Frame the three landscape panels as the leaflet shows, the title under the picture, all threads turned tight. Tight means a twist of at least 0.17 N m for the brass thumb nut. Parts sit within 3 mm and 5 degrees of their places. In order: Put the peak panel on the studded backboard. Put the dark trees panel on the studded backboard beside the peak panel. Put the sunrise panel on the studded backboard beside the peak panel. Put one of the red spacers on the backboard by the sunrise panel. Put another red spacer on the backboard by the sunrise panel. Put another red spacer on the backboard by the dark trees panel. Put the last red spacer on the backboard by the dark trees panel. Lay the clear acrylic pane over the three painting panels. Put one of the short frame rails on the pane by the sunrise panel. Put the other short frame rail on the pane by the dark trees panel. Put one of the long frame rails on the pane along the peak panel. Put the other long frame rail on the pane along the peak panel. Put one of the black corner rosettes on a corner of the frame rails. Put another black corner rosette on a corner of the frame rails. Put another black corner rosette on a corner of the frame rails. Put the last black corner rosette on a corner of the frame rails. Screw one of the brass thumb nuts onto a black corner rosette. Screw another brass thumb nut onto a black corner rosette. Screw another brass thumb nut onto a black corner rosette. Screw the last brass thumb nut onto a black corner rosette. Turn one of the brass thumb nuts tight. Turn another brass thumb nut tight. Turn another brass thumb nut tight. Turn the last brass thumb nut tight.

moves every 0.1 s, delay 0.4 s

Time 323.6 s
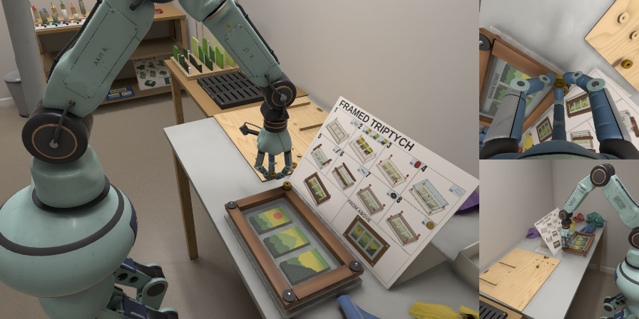C536 R522643429501600501583499556015t500485646i514508647m486508646e463517417

R501496446499466500500
R501498444499466500500
R502499445500466500500
R502500444500466500500
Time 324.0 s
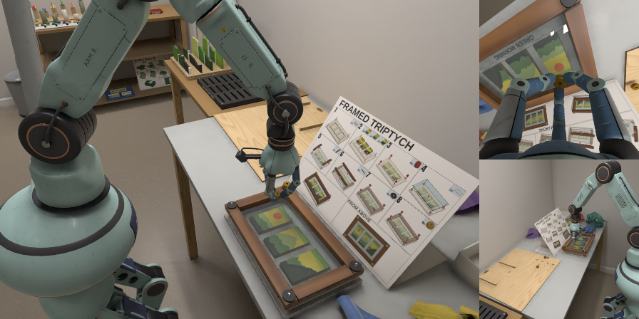C536 R523640404500600501545499589015t500485646i514508647m486508646e463515406

R501501445499466500500
R502501445499466499500
R502503448499468499500
R501505453499471500500
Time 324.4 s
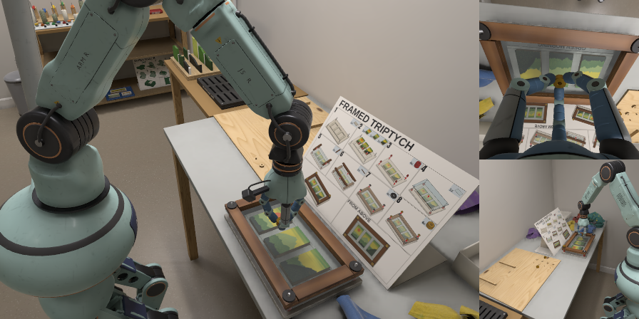C536 R523639380500600501495499600015t500485646i514508647m487508646e464516396

R501506465499479500500
R501506478499489500500
R500504489499495500500
R500502497
